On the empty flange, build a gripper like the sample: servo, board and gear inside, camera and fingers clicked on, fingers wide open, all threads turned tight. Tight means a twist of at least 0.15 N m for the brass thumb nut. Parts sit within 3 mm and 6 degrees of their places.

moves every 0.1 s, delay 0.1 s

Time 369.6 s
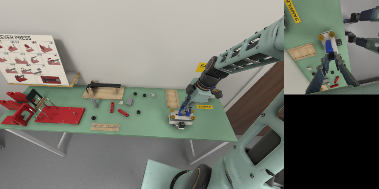C550 R558637339482598501494500400019e561506277

R500507499
R500508500
R500508500
hold
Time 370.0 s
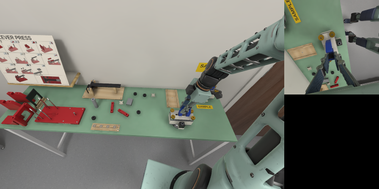C550 R558638339482598501494500400019e562506278

R500505499
R500502499
R498501499
R497500500
R496500500
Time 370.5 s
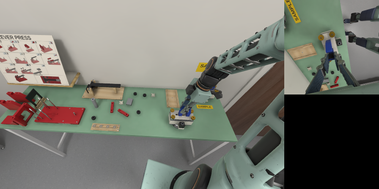C550 R557638339482598501494500400019e561506277

R496500500
R496500500
R495500500
R496500500
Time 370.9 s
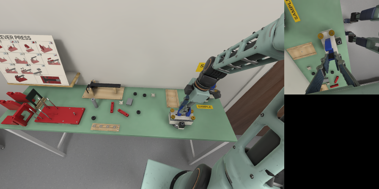C550 R556638339482598501494500400019e560506277

R496500500
R496500500
R496500500
R498499500
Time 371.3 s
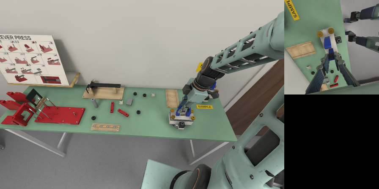C550 R554638339482598501494500400019e560506277

R500497499
hold
R500498500
hold
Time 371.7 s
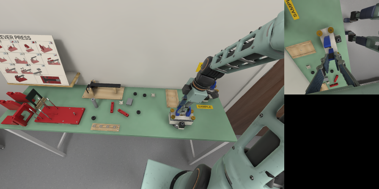C551 R553637339482598501494500400019e559506277

hold
R500499500500500500517
R500500500
hold
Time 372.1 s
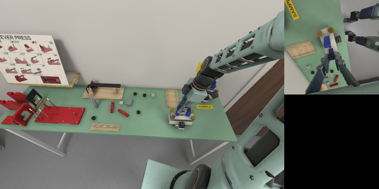C551 R553637339482598501494500400021e559506277

hold
hold
hold
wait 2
R500491500499500498509
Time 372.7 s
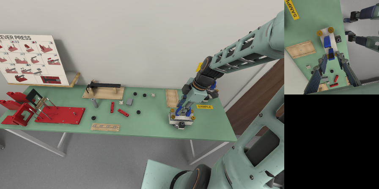C550 R553637339482598501494500400036e559506277

R501480500499500495500
R500466499500500492500
R499457499499500490500
R491455500499500490500
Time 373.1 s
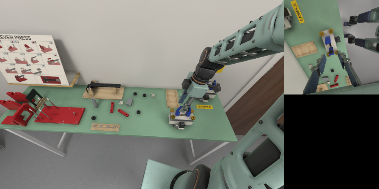C550 R553624339493600500494500400045e551502268

R482460502499500492500
R477471501
R479483501
R487492501
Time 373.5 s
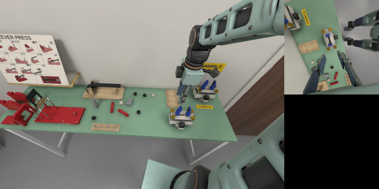C550 R545610339501600500493500400045e545500261

hold
hold
hold
hold
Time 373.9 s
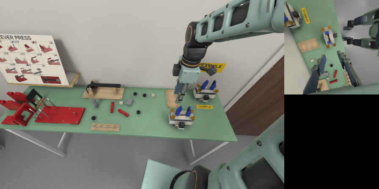C550 R544610339500600500494500400045e545500261

hold
hold
hold
hold
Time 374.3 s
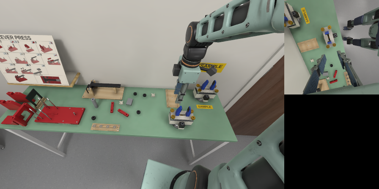C550 R544610339500600500493500400045e545500261

hold
hold
hold
hold
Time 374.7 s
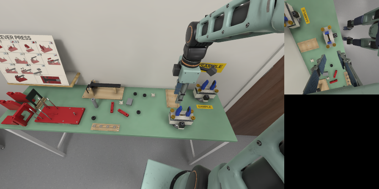C550 R544610339500600500493500400045e545500261

done
